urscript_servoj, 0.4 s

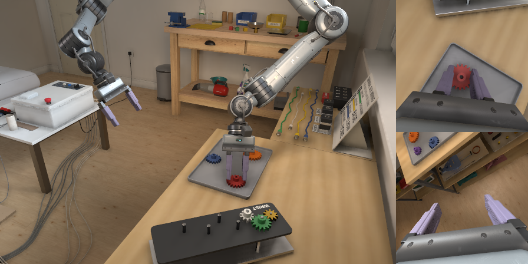R joints 45 19 -70 73 -67 -8 -140, 411 15 126, -21 50 -84, 97 1 -24, 94. L joints -18 52 -32 97 5 -49 -95, 339 438 32, 42 31 -85, 58 -81 0, 36. Torso joints 552. Base. Camera 980 816 573, -68 -56 -47, -65 76 2
servoj([0.7871, 0.3335, -1.2195, 1.2683, -1.1721, -0.1482, -2.4445]) # right
rq_move(0) # right
servoj([-0.3107, 0.9005, -0.5571, 1.6994, 0.0888, -0.8548, -1.6563]) # left
rq_move(157) # left
set_torso([0.552])
set_base([0.000, 0.000, 0.0000])

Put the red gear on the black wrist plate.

servoj([-0.3101, 0.9008, -0.5587, 1.6994, 0.0916, -0.8574, -1.6588]) # left
rq_move(255) # left
set_base([0.000, 0.000, 0.0001])
